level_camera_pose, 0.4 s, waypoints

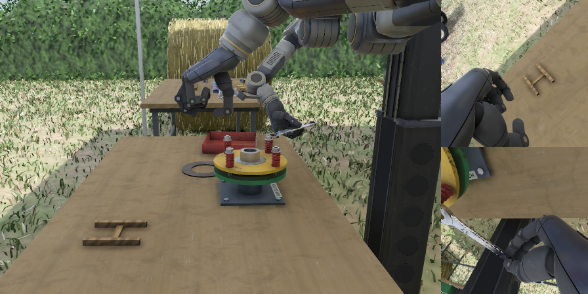R 240 274 1158, 63 0 -78, 0 100 0, 1, tips 16 39 125, 23 55 125, 4 56 126, -10 37 59, -21 38 55. L -30 152 714, 0 100 0, 99 0 -14, 17, tips 17 -24 107, 17 -70 108, 6 -43 74, -10 -40 66, -22 -39 60. Base. Camera 424, 0 28 96, 100 1 0
R560568540563500422500600500001t500500500i500500500m500500500r500500500l500500500 L493538428500600500599500486017t500500500i500500500m500500500r500500500l500500500 B500500500

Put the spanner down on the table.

R555561550563500422500600500000t500511496i498490496m500498499r501501500l501500500 L493538428500600500599500486018l501500500
